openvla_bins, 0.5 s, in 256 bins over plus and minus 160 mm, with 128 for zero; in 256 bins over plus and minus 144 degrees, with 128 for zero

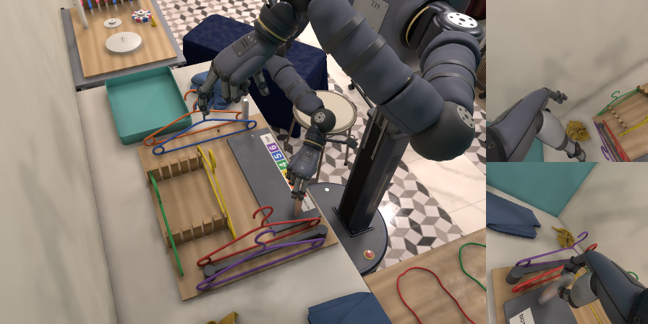R 171 92 1178, -15 81 56, -44 45 -77, 19, tips 16 30 124, 24 64 125, 6 65 125, -10 43 56, -22 41 51. L -15 -118 728, 0 64 77, 93 -28 23, 96, tips 15 12 123, 23 -106 124, 6 -106 125, -10 -40 66, -21 -39 59. Base. Camera 1111, 0 -64 -77

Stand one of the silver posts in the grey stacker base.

127 133 134 128 128 128 12 128 128 128 128 128 128 128 128 128 128 128 128 128 128 128 128 128 128 128 128 128 255 128 128 128 128 128 128 128 128 128 128 128 128 128 128 128 128 128 128
